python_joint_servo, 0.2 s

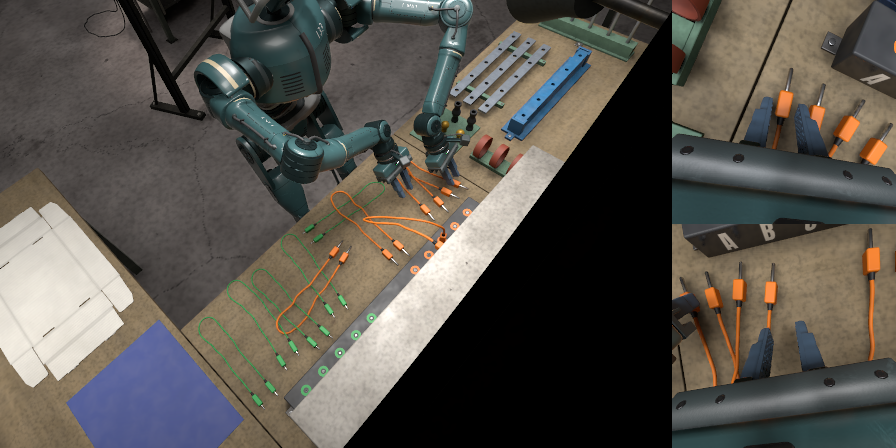R joints 93 6 -119 103 -126 67 -71, 454 22 71, 50 2 -87, 4 -100 0, 27. L joints 91 33 -125 102 -134 57 -77, 522 174 33, 49 9 -86, 20 -98 1, 27. Torso joints 396. Base. Camera 872 -577 1134, -40 31 -86, 72 68 -9
right.servo_j([1.622, 0.107, -2.081, 1.791, -2.206, 1.177, -1.241])
right.gripper.move(0.027)
left.servo_j([1.581, 0.567, -2.180, 1.772, -2.332, 0.999, -1.343])
left.gripper.move(0.027)
torso.move(0.396)
base.move(0.000, 0.000, 0.000)

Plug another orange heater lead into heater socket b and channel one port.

left.servo_j([1.546, 0.551, -2.183, 1.723, -2.354, 0.971, -1.343])
